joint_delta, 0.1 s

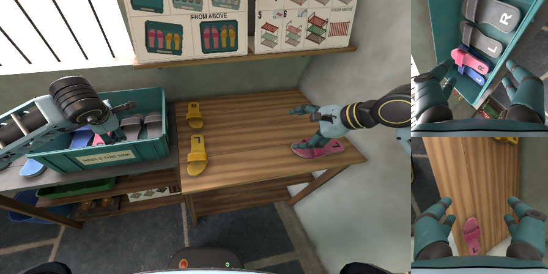R joints 6 65 10 126 78 -82 26, 464 -297 234, 49 31 -82, 86 1 52, 94, tips 18 -55 131, 19 56 131, -19 55 131, -19 -55 131. L joints 61 66 -54 130 -130 102 -99, 481 305 236, 50 30 -81, -70 -41 -59, 90, tips 19 53 131, 19 -53 131, -19 -52 131, -19 53 131. Torso joints 661. Base. Head 0 50. Camera 129 -1 597, 64 0 -77, 0 -100 0

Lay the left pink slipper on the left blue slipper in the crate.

R502500498501500500501501t500500500i500500500m500500500r500500500 L500501500500500499500501t500500500i500500500m500500500r500500500 B507445534 E500500
